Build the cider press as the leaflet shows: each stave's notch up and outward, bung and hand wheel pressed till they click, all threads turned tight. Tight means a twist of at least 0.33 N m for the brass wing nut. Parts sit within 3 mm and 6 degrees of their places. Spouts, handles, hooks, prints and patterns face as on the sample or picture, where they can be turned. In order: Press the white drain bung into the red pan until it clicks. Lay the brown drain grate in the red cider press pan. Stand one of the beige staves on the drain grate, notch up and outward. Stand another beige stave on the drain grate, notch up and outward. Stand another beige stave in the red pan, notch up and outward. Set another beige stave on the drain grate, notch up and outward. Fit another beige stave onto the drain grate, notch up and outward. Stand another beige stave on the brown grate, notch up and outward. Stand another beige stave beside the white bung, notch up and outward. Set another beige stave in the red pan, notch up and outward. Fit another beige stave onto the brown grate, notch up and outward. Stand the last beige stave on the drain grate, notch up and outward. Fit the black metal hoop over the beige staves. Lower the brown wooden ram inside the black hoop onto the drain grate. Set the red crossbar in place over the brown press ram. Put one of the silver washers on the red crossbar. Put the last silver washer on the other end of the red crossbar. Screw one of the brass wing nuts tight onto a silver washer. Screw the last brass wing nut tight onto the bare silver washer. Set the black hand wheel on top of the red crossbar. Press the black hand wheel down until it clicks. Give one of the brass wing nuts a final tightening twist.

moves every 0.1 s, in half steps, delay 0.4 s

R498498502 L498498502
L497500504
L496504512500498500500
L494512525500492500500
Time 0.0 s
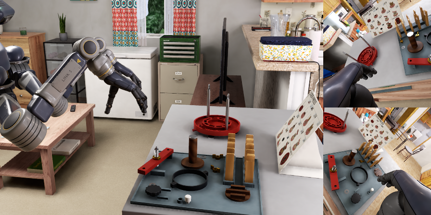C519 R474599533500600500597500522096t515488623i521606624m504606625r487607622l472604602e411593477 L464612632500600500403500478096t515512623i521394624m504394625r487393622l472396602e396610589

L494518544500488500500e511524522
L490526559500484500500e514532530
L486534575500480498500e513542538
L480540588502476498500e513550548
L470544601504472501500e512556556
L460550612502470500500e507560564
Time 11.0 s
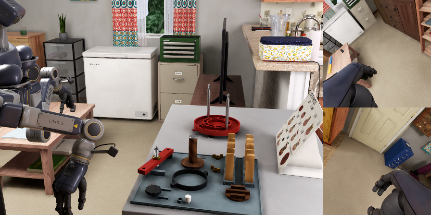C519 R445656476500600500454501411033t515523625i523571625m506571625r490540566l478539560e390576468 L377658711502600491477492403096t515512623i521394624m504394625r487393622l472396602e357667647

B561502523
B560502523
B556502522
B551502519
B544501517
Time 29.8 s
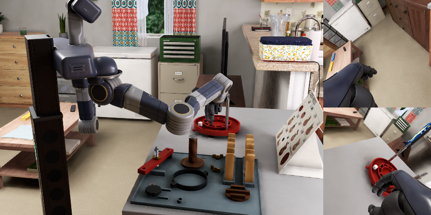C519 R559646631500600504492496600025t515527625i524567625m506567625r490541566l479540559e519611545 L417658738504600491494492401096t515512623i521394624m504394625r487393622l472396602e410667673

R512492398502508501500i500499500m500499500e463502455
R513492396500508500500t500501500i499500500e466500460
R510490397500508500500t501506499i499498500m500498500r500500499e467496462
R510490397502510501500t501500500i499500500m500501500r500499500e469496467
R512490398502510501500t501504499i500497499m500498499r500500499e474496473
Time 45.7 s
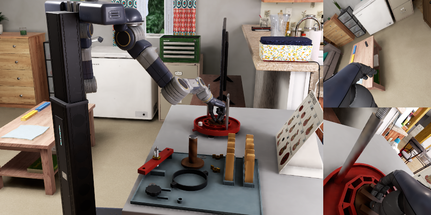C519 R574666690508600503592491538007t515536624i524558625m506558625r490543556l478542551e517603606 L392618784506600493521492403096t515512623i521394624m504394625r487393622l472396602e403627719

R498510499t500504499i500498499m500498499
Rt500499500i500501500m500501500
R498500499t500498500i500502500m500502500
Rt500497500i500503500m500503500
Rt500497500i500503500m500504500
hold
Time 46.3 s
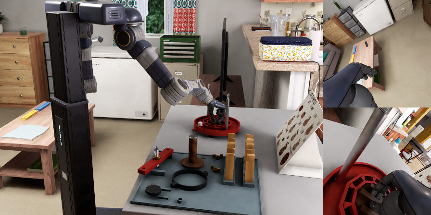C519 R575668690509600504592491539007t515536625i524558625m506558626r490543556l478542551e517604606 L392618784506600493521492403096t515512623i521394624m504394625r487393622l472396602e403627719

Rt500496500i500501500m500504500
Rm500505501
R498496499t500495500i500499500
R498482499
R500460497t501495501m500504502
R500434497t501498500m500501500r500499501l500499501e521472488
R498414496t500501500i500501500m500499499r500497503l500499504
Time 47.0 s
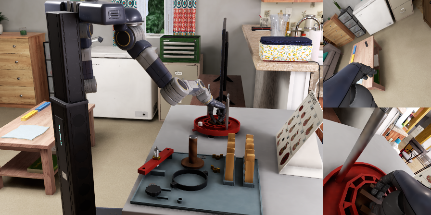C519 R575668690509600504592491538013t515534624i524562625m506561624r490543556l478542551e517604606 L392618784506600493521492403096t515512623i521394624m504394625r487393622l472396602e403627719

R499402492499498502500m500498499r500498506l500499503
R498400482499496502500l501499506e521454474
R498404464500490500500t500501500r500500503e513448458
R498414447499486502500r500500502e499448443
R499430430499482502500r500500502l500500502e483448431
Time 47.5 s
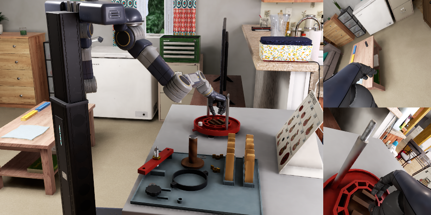C519 R575657690509600504592490538019t516529624i524562625m506565626r490542556l478541552e520599603 L392618784506600493521492403096t515512623i521394624m504394625r487393622l472396602e403627719

R499448416499478502500r500501503
R499468406500474503500r500500502
R498482400500472503500r500500502
R499496398498472503500
R507504387496476502500l500499500
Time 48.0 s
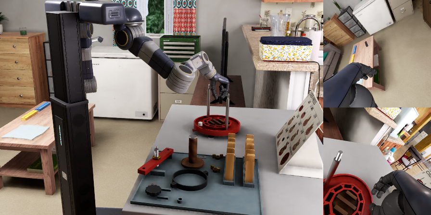C519 R575631679508600504587492548017t515531624i524563625m506563625r490540563l479540558e521586590 L392618784506600493521492403096t515512623i521394624m504394625r487393622l472396602e403627719

R500510397499474502500
R499508398499472502500i500501500
R496508399498472503500
R495508400498470503500e474466479
R496508403499470502500e495414477
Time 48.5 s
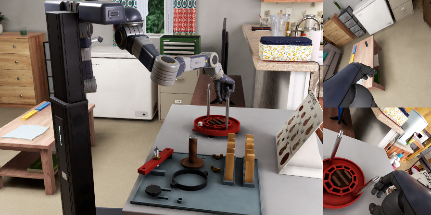C519 R574627652504600504573494568017t515531624i524563625m506563625r490540566l479539559e505574571 L392618784506600493521492403096t515512623i521394624m504394625r487393622l472396602e403627719

R498506403497474500500e504406484
R498508403497474500500e506446495
R497512402499472502500t500499500m500501500e503482500
R497516402499472502500e509508504
R498522403497472500500e519520508
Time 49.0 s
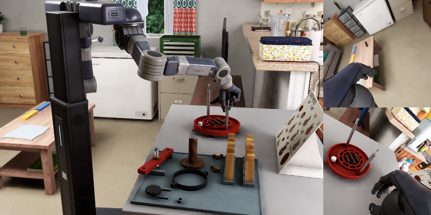C519 R574629627501600503555496583018t515531624i524563625m506563625r490540566l478539559e495565563 L392618784506600493521492403096t515512623i521394624m504394625r487393622l472396602e403627719

R499534416497474500500e522528514
R497544429497480500500e526530516
R498544454497488500500e521528515
R498536479498494499500e515520510
R496520495
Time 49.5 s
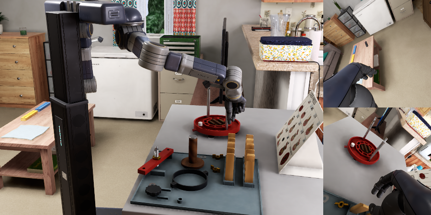C519 R574633600500600502533498594019t515530624i524564625m506564625r490540566l478539559e497560564 L392618784506600493521492403096t515512623i521394624m504394625r487393622l472396602e403627719

hold
hold
hold
R499508502
R499518502497502500500
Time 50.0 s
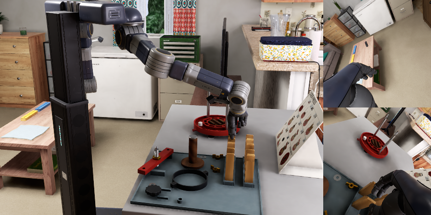C519 R574644586500600501520499598019t515530624i524563625m506564625r490540566l478539559e502567567 L393618784506600493521492403096t515512623i521394624m504394625r487393622l472396602e403627719

R498520503
R499518502t500504500i500496500m500496500
R497514500m500495500
R497508500t500504500i500495500m500495500
R497502500t500504500i500495500m500495500
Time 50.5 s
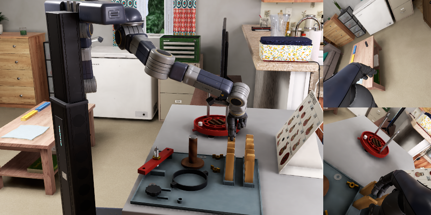C519 R574646586500600500521500598019t515530624i524563625m506564625r490540566l478539559e502568567 L392618784506600493521492403096t515512623i521394624m504394625r487393622l472396602e403627719

Rt500504500i500495500m500495500
Rt500504500i500495500m500495500
Rt500499500i500495500m500495500
Rt500504499i499498499m500498499
Rt501512496i498496498m500496497r500500498l501501498
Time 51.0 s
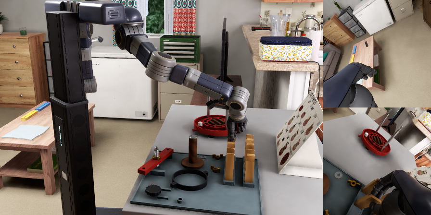C519 R574650586500600499521501598010t515534624i524559625m506559625r490540566l478539559e503570568 L392618784506600493521492403096t515512623i521394624m504394625r487393622l472396602e403627719

Rt502519493i498495497m500495496r500500497
Ri499493497m499494496l501501497
R496498502i499492497m499492496r500500497
Ri498491497r500500497l500500498
R496498499l500500498
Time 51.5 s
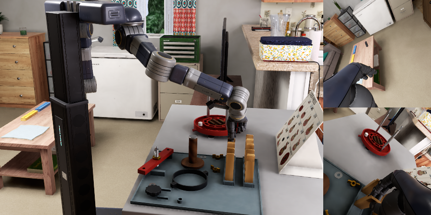C519 R574650586500600499521501598004t515535624i524555625m506555625r490540565l479539559e503570568 L392618784506600493521492403096t515512623i521394624m504394625r487393622l472396602e403627719

Rr500500497l500500498
R497488500
R497472500r500501497l500501498
R498462499
R497462500
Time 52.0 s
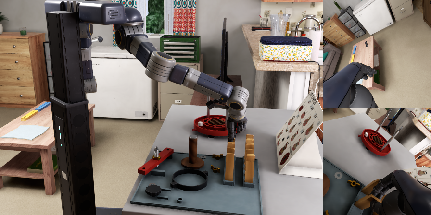C519 R574650587500600499521501598003t515537624i523555625m506555625r490540561l479540555e502570568 L392618784506600493521492403096t515512623i521394624m504394625r487393622l472396602e403627719

R497472500r499501498l500501498e499480494
R497486500
hold
hold
hold
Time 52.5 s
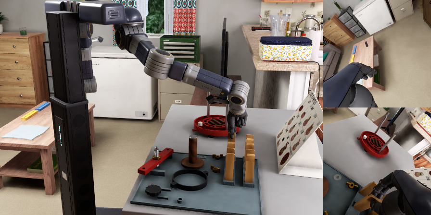C519 R574643586500600499521501598003t515537624i523555626m506555625r491541557l479541552e501567566 L392618784506600493521492403096t515512623i521394624m504394625r487393622l472396602e403627719

Re492520501
Re489540505
Re490548507
R497498500e490546510
Re493546513
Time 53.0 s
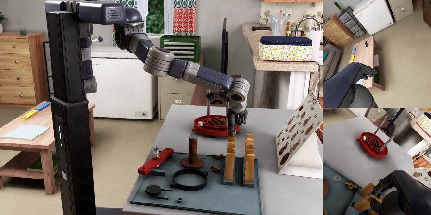C519 R574642586500600499521501598003t515537624i523555626m506555625r490542556l478542551e501565566 L392618784506600493521492403096t515512623i521394624m504394625r487393622l472396602e403627719

Re497544515
Re497544518
Rt501516495m500493497r500501500e500544520
Re503542524
hold
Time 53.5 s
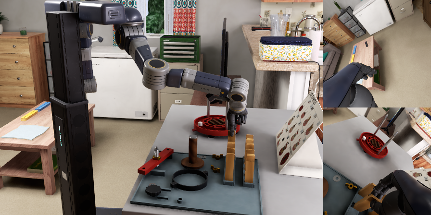C519 R574642586500600500521500598003t515537624i523555626m506555625r490542556l478542551e498577568 L392618784506600493521492403096t515512623i521394624m504394625r487393622l472396602e403627719

Re501512508
hold
hold
hold
R497476500
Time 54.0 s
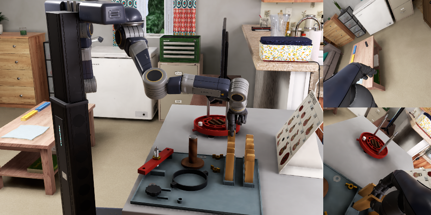C519 R574642586500600499521501598003t515537624i523555626m507555625r490543556l478542551e498587573 L392618784506600493521492403096t515512623i521394624m504394625r487393622l472396602e403627719

R497452500
R498426503
R497406510e500468483
R499400529502502501500e502466484
R501406550502504501500e505472489
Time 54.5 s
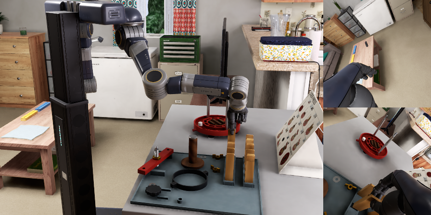C519 R574639587500600499521501598003t515537624i523555626m507555625r490543556l478542551e498588573 L393618784506600493521492403096t515512623i521394624m504394625r487393622l472396602e403627719

R503424571502506501500e508484496
R503442588502508501500e510494503
R505458600503508500500e516500509
R507468603503508500500e521502512
R506474605502510501500e527502514
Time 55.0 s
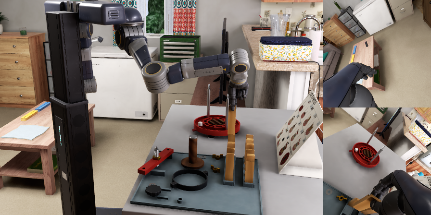C519 R575615595499600500523500597003t515537624i523555626m507555625r490543556l478542551e498580570 L392618784506600493521492403096t515512623i521394624m504394625r487393622l472396602e403627719

R504474604502510501500e532500518
R504472604503508500500e535496520
R504472604503508500500e541490522
R504474604501510498500e546486525
R504472604501510498500e548482529
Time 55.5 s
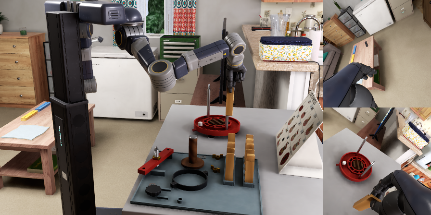C519 R577605622498600501531500595003t515537624i523555626m507555625r490543556l478542551e504579572 L392618784506600493521492403096t515512623i521394624m504394625r487393622l472396602e403627719

R506472605503508500500
R504472604503508500500
R504472604503510500500
R504472604502510501500e554470551
R504472604502508501500e554464556
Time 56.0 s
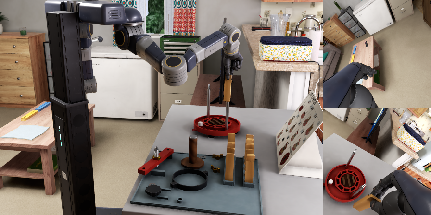C519 R579598651499600502539498592003t515537624i523555626m507555625r490543556l478542551e515576578 L392618784506600493521492403096t515512623i521394624m504394625r487393622l472396602e403627719

R506476605503508500500
R504488604501510498500
R505506600501510498500
R503540581503506500500
R501574557503504500500e508530537
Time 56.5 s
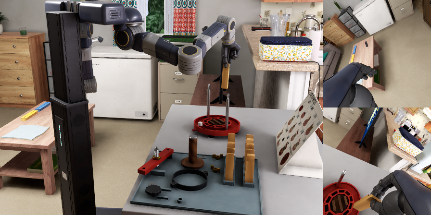C519 R581591680498600504546498589003t515537624i523555626m507555625r490543556l478542551e530569592 L392618784506600493521492403096t515512623i521394624m504394625r487393622l472396602e403627719

R501596530e494544515
R499604509501502498500e487552505
R498608499e480556500
R497606498e479554502
R497602498e479552505
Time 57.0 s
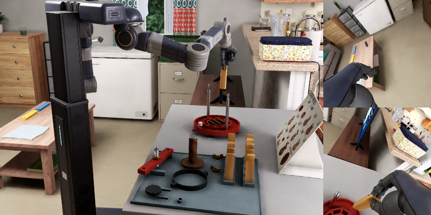C519 R583599701498600505551497586003t515537624i523555626m507555625r490543556l478542551e538569608 L392618784506600493521492403096t515512623i521394624m504394625r487393622l472396602e403627719

R498594499e480546508
R498570499e485532507
R498546499
R497522498
Ri499492497m498491496
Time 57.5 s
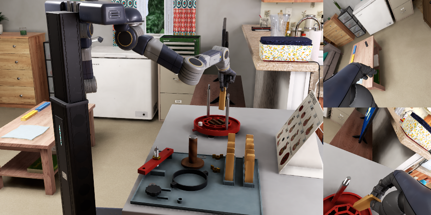C519 R583631702498600505552497585003t515537624i523555626m507555625r490543556l478542551e533584609 L392618784506600493521492403096t515512623i521394624m504394625r487393622l472396602e403627719

hold
hold
Rm500493497
hold
R497500500500500497500
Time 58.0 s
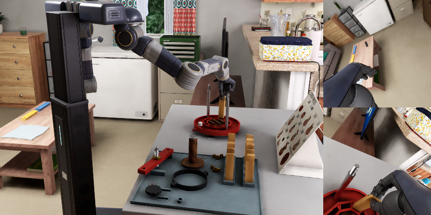C519 R583640702499600505552496585003t515537624i524555626m506555625r490543556l478542551e531589610 L392618784506600493521492403096t515512623i521394624m504394625r487393622l472396602e403627719

R497502500498502496500
R497506500498502496500
R497510500
R498512499
R498512499
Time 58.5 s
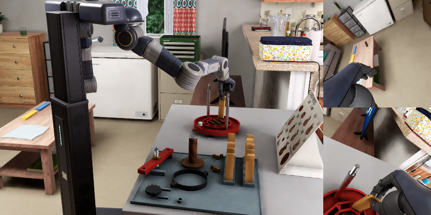C519 R583640702500600505552496585003t515537624i524555626m506555626r490543556l478542551e531589610 L392618784506600493521492403096t515512623i521394624m504394625r487393622l472396602e403627719

hold
hold
hold
R498504499
R498508499t501512496i499494498m500494497
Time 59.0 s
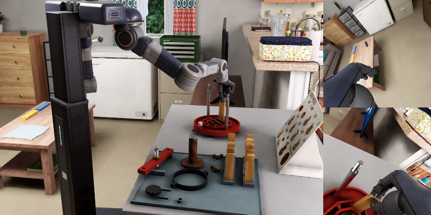C519 R583643702501600504553496585003t515537624i524555626m506555626r490543556l478542551e530590610 L392618784506600493521492403096t515512623i521394624m504394625r487393622l472396602e403627719

R498508499t500504499i500498499m500498499
Rt500499500i500501500m500501500
Rt500498500i500502500m500502500
Rt500497500i500503500m500503500
Rt500496500i500504500m500504500
Rt500494500i499507500m500507500r500500503l500499504
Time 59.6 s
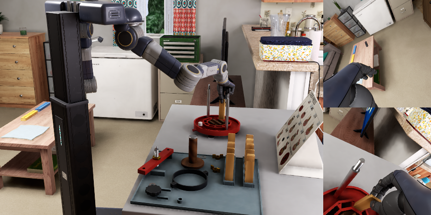C519 R583644702501600504553496585003t515537624i524555626m506555626r490543556l478542551e530591611 L392618784506600493521492403096t515512623i521394624m504394625r487393622l472396602e403627719

Rt500496500r500499504l500499503
Rr500498507l501498506
R497496500m500501500r500499504l500499503
R497480498r500501504l500500503
R498458496r500500502l500500502
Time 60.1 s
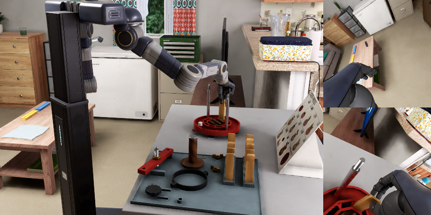C519 R583644702501600504553496585014t515532624i524560626m506561626r490542557l478541551e530591611 L392618784506600493521492403096t515512623i521394624m504394625r487393622l472396602e403627719

R498432489r500500502e515466486
R501414478500498500500
R503412458498496499500r500499501l501500501
R504422436497494498500r500499501
R505444417497492498500
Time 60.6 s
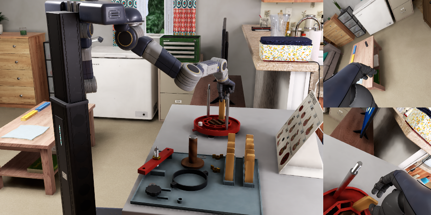C519 R583640702501600504553496585020t515530624i523564626m506564626r490542564l478540557e530590610 L392618784506600493521492403096t515512623i521394624m504394625r487393622l472396602e403627719

R507468404497490498500r500500501e475484443
R509488398497490498500
R510502397497490498500l500499501
R509512398497490498500
R509516398497490498500
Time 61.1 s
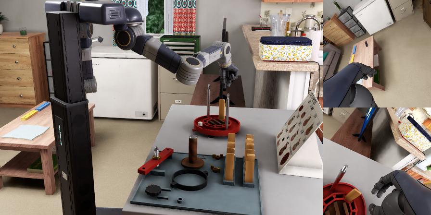C519 R584620689503600502549497587020t515529624i523564626m506564626r490540565l479540559e530581599 L392618784506600493521492403096t515512623i521394624m504394625r487393622l472396602e403627719

R507516397498490496500e460508464
R507516397498490496500e463504466
R507518397495492497500e467504474
R509518398495492497500e471502479
R509516398498490496500e476502483
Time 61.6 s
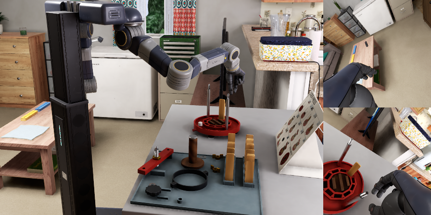C519 R587621661505600500540498591020t515529624i523564626m506564626r490540566l479539560e519583586 L392618784506600493521492403096t515512623i521394624m504394625r487393622l472396602e403627719

R509516398498490496500e482500484
R508518400496490495500e487496488
R508520400496490495500
R508524400498490496500
R507532404497490498500
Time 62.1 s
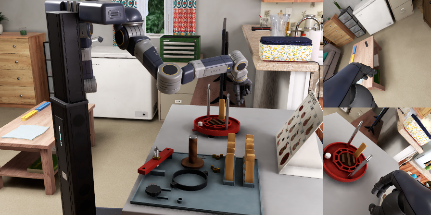C519 R590626632509600499532498595020t515529624i523564626m506564626r490540566l479539560e510584578 L392618784506600493521492403096t515512623i521394624m504394625r487393622l472396602e403627719

R506542416497492498500
R506550430498494496500
R501546457498496496500
R498536482
R496518495
